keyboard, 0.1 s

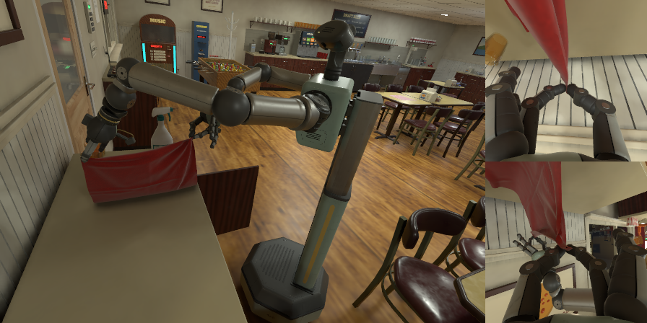R -136 383 840, -46 43 -78, 86 0 -51, 0, tips 0 -10 146, 23 78 145, 0 6 148, -23 86 142. L -442 416 668, -52 85 -9, 18 1 -98, 0, tips 0 9 143, 23 -77 145, 0 -7 145, -23 -87 142. Camera 1562, 5 49 87, 99 -11 0

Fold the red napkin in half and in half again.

R> d4 f12 s8 L> d4 f11 s7
